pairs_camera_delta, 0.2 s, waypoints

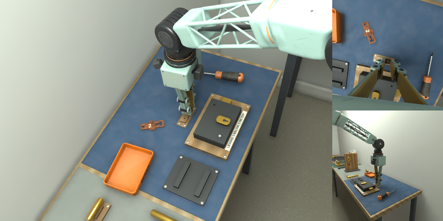R 73 -16 1163, 14 57 81, 37 -79 49, 20. Camera 990, -13 -56 -82

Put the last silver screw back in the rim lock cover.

position x=+0 y=+3 z=+4 rotation rx=+0.3 ry=-0.3 rz=+0.1 grip=-20
